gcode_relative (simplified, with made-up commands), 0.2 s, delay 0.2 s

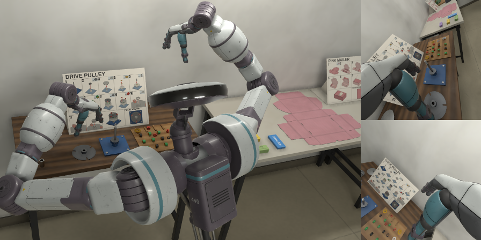R 618 -359 486, 0 1 -100, 100 0 0, 119, tips 21 -14 152, 30 130 154, 6 130 155. L 679 45 173, -1 -1 -100, -28 96 -1, 119, tips 22 14 152, 30 -130 154, 6 -130 155. Camera -622 759 1326, 58 -57 -59, -62 -77 13

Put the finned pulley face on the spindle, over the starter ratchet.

T2 G91 G1 X11.4 Y41.9 Z-10.5 A-0.2 B-0.1 C0.2 S119.0
